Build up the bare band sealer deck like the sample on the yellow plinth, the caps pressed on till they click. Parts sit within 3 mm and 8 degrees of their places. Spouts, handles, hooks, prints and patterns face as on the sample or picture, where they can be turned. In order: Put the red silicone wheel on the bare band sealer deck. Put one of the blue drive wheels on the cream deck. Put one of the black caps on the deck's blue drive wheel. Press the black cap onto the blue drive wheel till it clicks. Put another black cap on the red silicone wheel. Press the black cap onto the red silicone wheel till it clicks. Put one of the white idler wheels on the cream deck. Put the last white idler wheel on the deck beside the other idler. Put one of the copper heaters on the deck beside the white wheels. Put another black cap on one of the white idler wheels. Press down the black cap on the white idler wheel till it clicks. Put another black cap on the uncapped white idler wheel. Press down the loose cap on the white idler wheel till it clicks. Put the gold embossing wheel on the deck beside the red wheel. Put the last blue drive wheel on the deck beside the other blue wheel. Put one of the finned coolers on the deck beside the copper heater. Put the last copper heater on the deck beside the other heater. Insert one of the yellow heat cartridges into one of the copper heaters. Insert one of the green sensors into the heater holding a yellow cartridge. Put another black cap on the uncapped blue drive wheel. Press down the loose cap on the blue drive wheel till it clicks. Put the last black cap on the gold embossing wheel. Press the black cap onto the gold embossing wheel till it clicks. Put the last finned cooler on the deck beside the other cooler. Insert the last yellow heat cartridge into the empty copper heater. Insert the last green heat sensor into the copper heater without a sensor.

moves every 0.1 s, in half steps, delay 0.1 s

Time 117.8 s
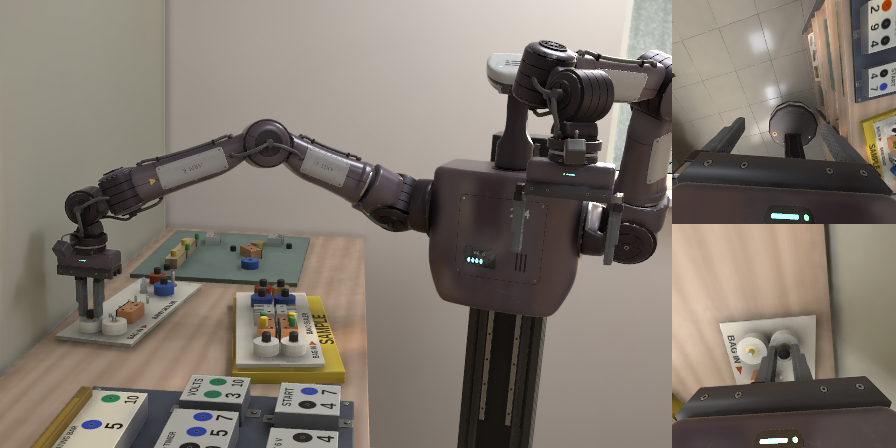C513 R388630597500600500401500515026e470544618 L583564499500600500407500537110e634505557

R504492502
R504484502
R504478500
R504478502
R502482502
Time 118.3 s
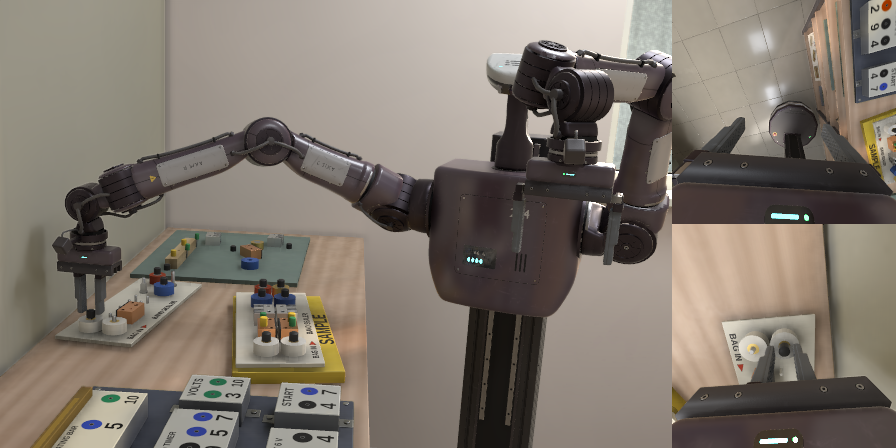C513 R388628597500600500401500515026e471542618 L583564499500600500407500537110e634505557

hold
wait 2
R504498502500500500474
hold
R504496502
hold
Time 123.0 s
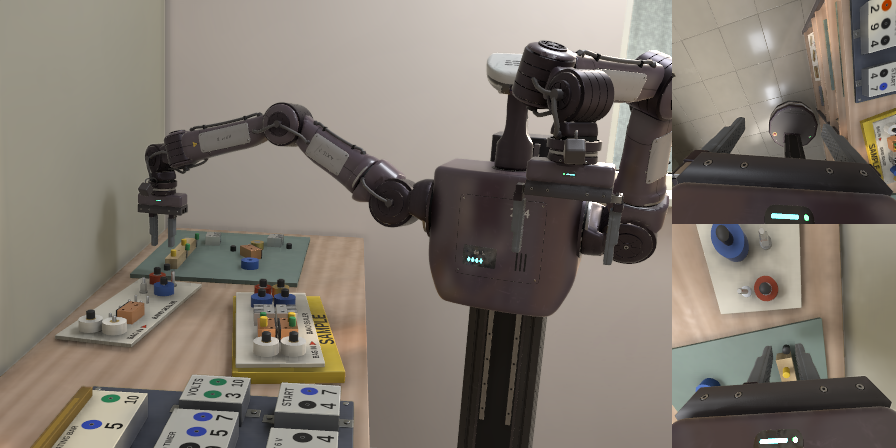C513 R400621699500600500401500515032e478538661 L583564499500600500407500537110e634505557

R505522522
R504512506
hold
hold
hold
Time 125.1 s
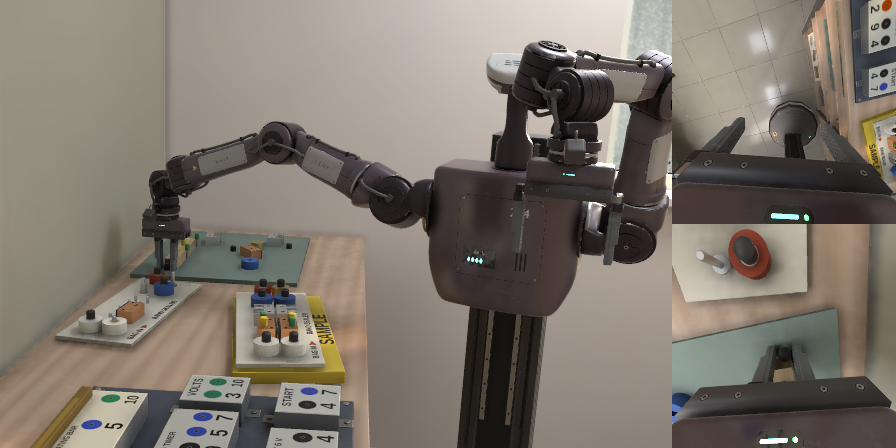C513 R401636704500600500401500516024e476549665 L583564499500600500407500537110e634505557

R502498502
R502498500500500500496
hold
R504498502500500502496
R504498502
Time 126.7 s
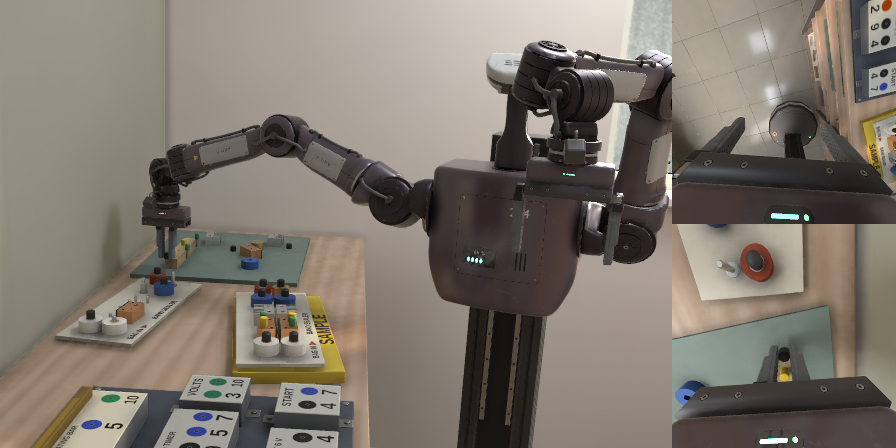C513 R401627704500600500401500516016e477544664 L583564499500600500407500537110e634505557

R502454428
R502474406
R502488394
R501494392e505466456
R502496394
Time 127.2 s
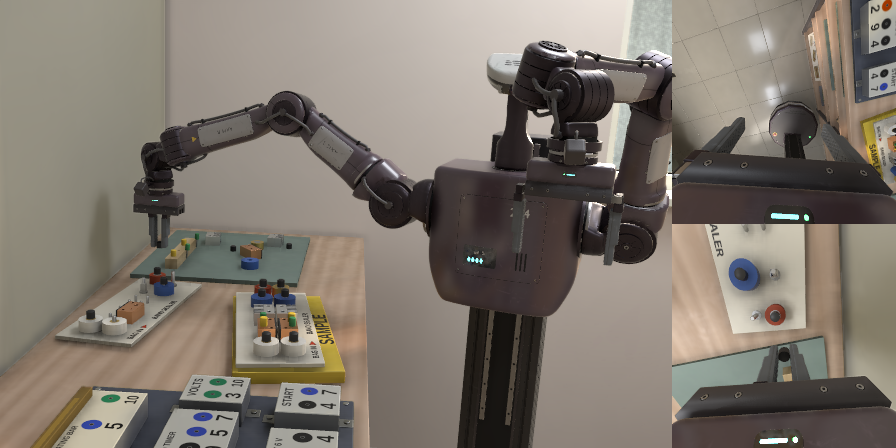C513 R401617682500600500401500516016e481531656 L583564499500600500407500537110e634505557

R502498394
R502498394
R501498392
R501496392
R502498394
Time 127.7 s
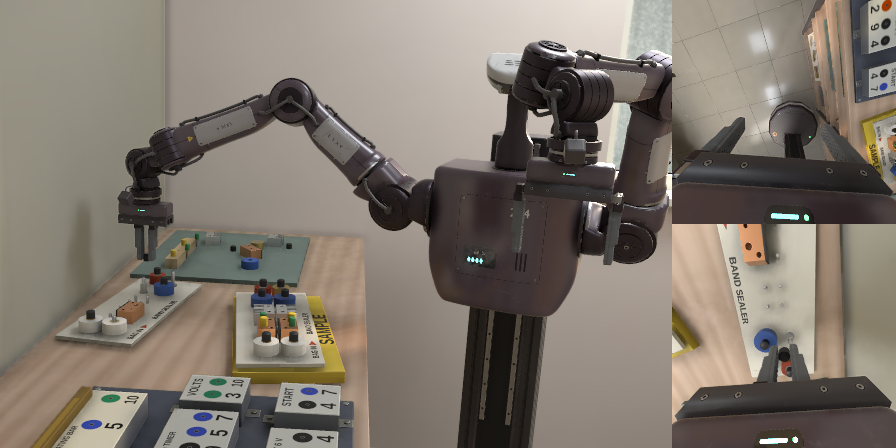C513 R400617652500600500401500515016e482524645 L583564499500600500407500537110e634505557

R502498394
R502498394
R502496394
R502496394
R502502394
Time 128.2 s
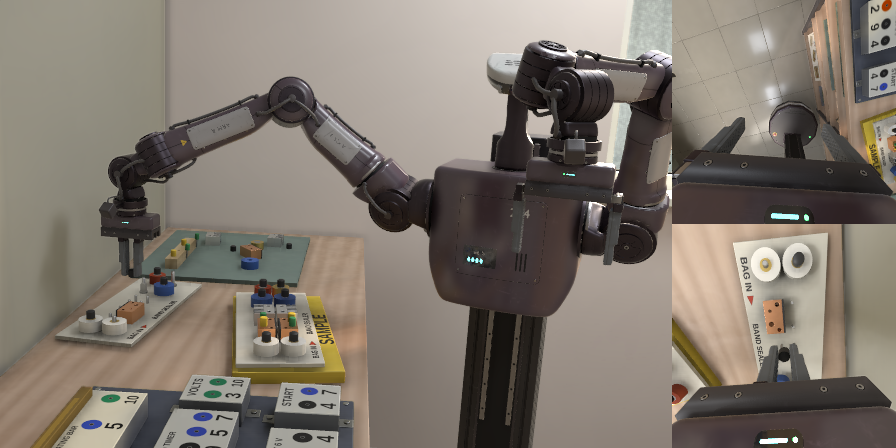C513 R400617622500600500401500516016e481524634 L583564499500600500407500537110e634505557

R502508396
R501520410
R502532428
R502534460
R503528486
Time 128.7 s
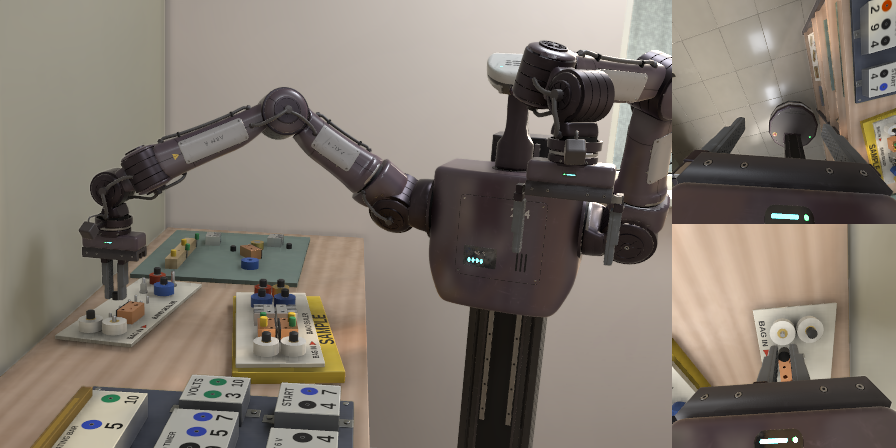C513 R400622596500600500401500515016e477530622 L583564499500600500407500537110e634505557

R504514500
hold
hold
hold
R502502500
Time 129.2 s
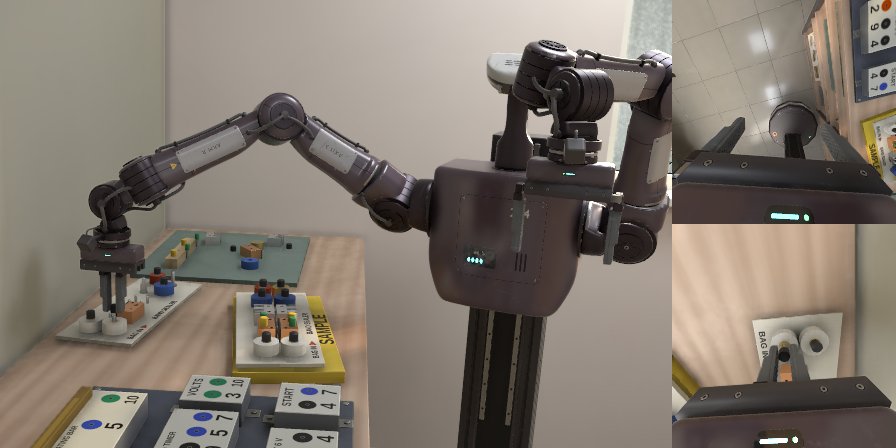C513 R400626594500600500401500515016e476532622 L583564499500600500407500537110e634505557

R500506500
R502508502
R502506502
R504508502
R504510502e497506490
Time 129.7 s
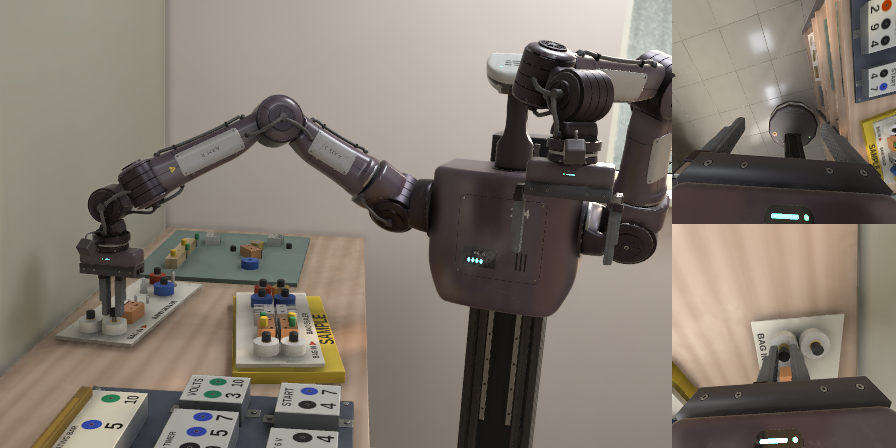C513 R400628594500600500401500515016e475533621 L583564499500600500407500537110e634505557

R502506502
R502500502
hold
hold
R504498502500500500510
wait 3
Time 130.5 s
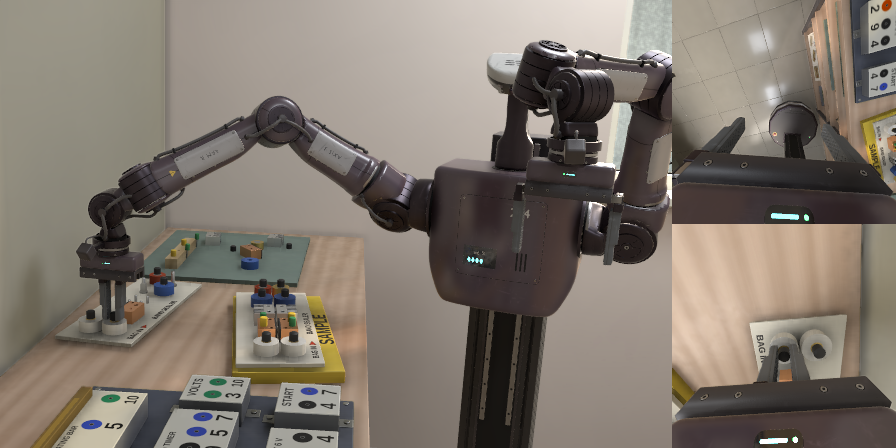C513 R400630594500600500401500515016e475533621 L583564499500600500407500537110e634505557

hold
hold
R502496502
R502488502
R504480504
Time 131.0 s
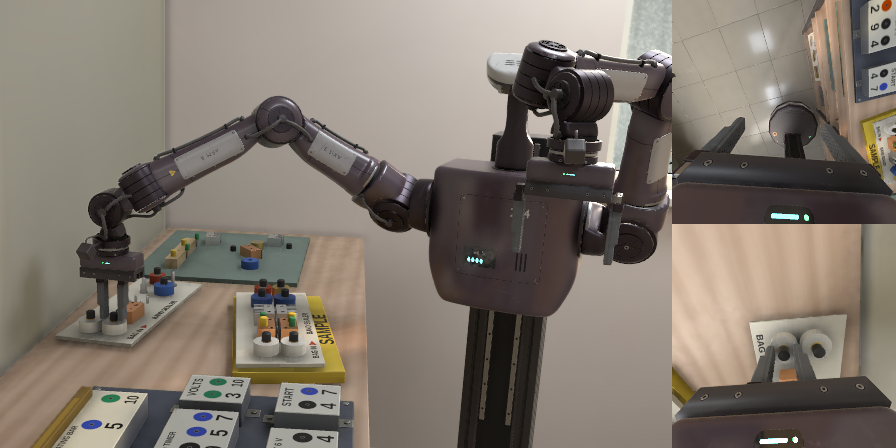C513 R400630594500600500401500515026e475533621 L583564499500600500407500537110e634505557

R504478506
R502480506
R502486504
hold
hold
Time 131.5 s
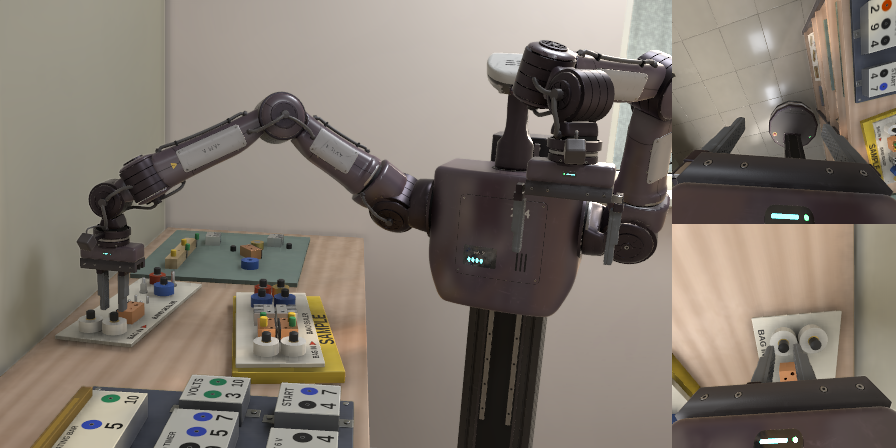C513 R400626595500600500401500515026e476531621 L583564499500600500407500537110e634505557

R504498500500500500474
hold
hold
hold
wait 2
R502498502
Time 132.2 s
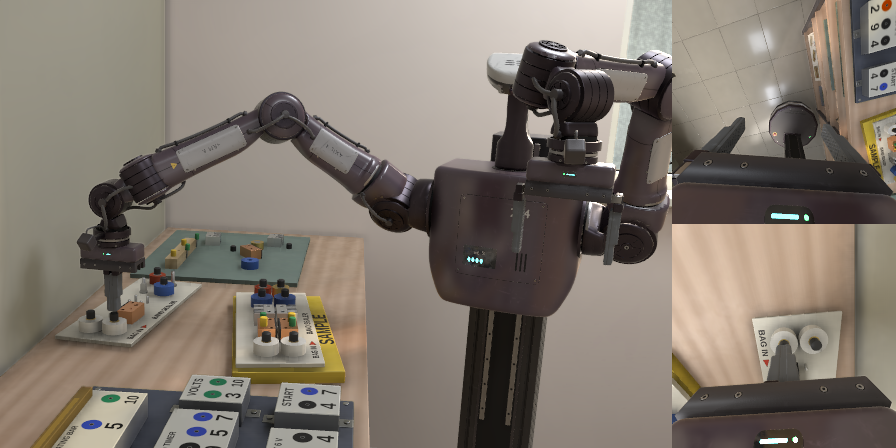C513 R400626595500600500401500515000e476531621 L583564499500600500407500537110e634505557

R502504502
R502512502
R502520502
R504526502
R504540502
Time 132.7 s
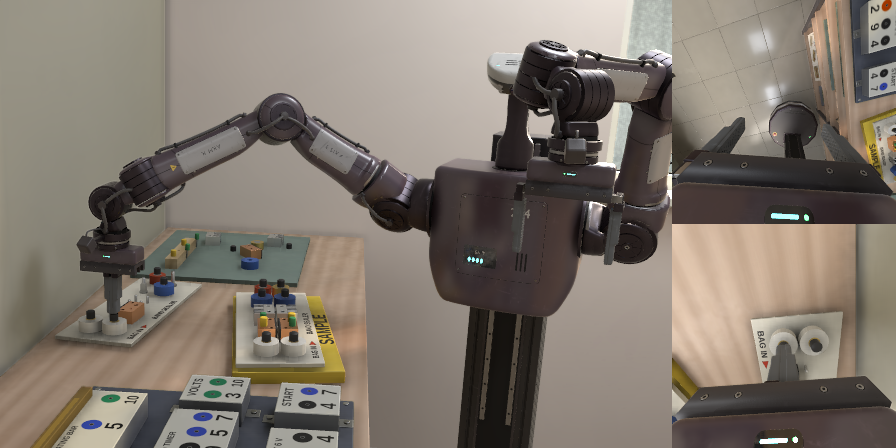C513 R400627595500600500401500515000e475532621 L583564499500600500407500537110e634505557

R504548504
R502532504
R502514504
R502510504
hold
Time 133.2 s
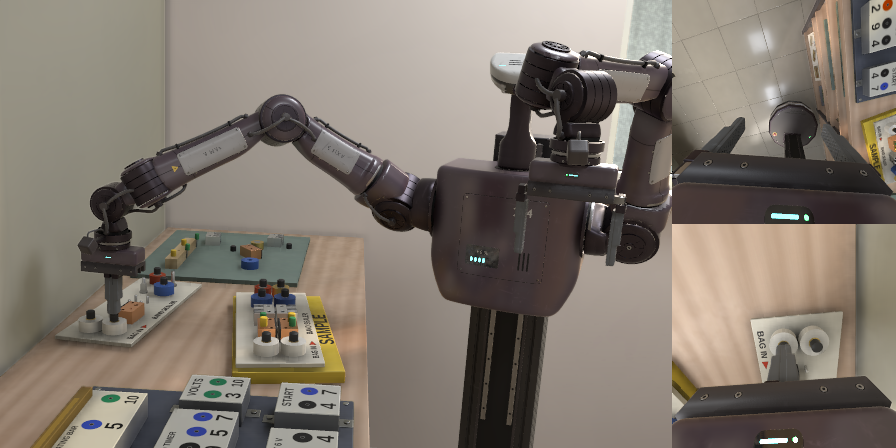C513 R400627595500600500401500515000e475533621 L583564499500600500407500537110e633505556

hold
hold
R504498502
R504486504
R509466519
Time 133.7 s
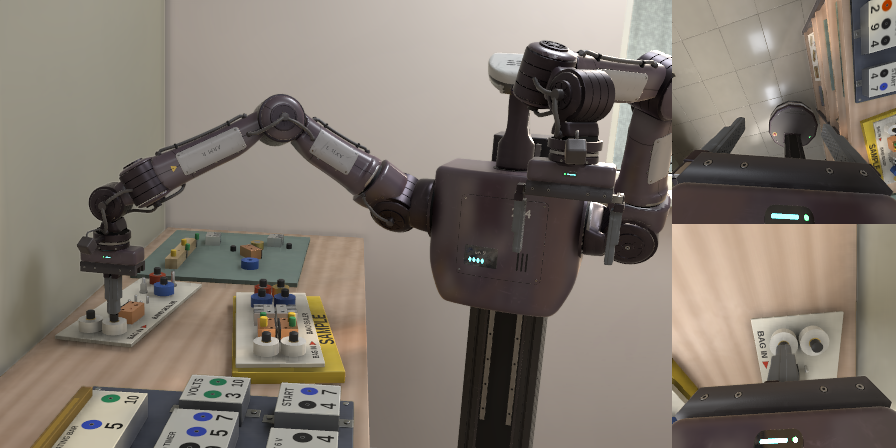C513 R400627595500600500401500515000e475532621 L583564499500600500407500537110e634505557

R517448541
R526454565
R529472584
R530486594e525470545
R530494594
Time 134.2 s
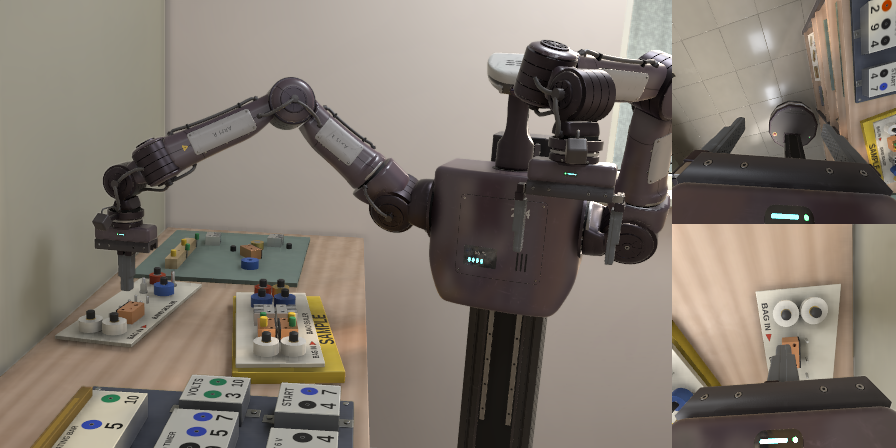C513 R404618608500600500401500515000e481523630 L583564499500600500407500537110e634505557

R530498594
R530498594
R532496594
R532496592
R529498584
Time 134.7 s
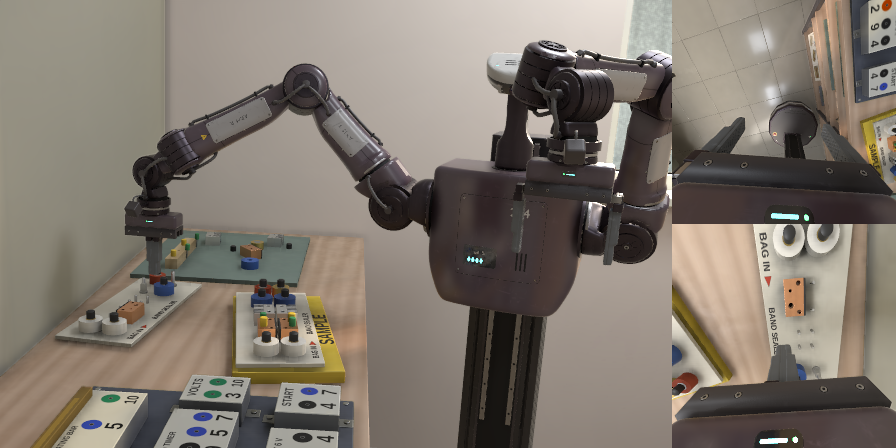C513 R412617634500600500401500515000e488517643 L583564499500600500407500537110e634505557

R524498573e515492517
R517500551e508494508
R512498531e504498504
R507498514
hold
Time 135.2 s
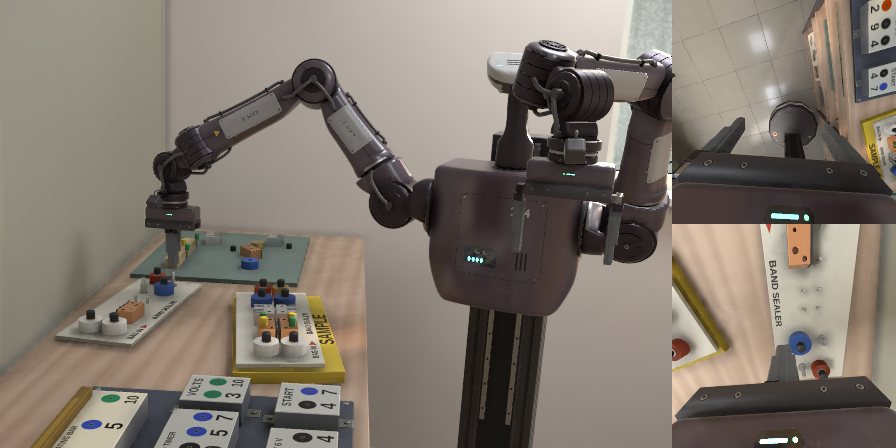C513 R417618651500600500401500515000e493515649 L583564499500600500407500537110e634505557

hold
B497499495
R502498502 B490495481
B482492464
B477490454
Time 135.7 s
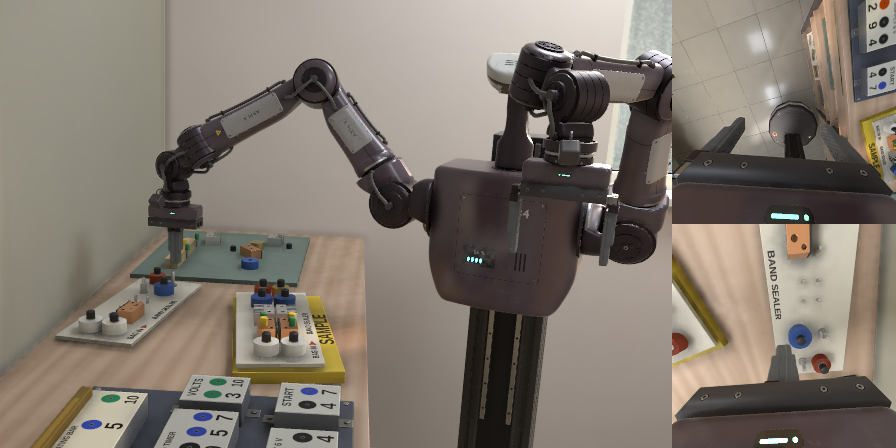C513 R418617656500600501402500518000e493515653 L580565500500600501408500539110e632505558

B477489455
B482491467
B492496485
hold
hold
